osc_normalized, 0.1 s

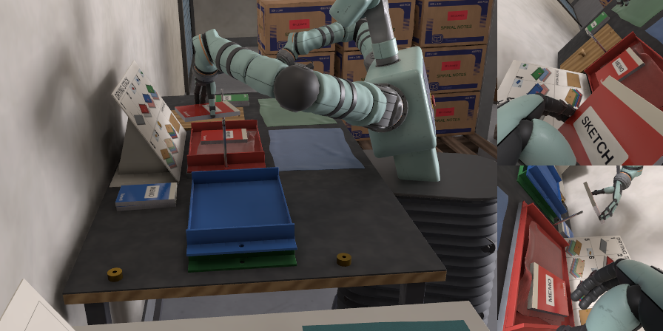R 489 -175 971, 40 15 -90, 29 92 28, 30, tips 12 18 104, 18 61 105, 3 61 105. L 539 245 1032, 1 1 -100, -62 79 0, 81, tips 13 14 102, 18 -94 102, 4 -94 104. Base. Camera 39 1508 1444, 27 -88 -39, -96 -28 -3

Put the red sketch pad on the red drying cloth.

[0.001, -0.002, -0.001, 0.000, 0.000, 0.000, 0.25, 0.000, 0.000, 0.000, 0.000, 0.000, 0.000, 0.000, 0.000, 0.000, 0.008, -0.116, 0.003, 0.000, -0.004, -0.074, -1.00, 0.000, 0.000, 0.000, 0.000, 0.000, 0.000, 0.000, 0.000, 0.000, 0.000, 0.000, 0.000]
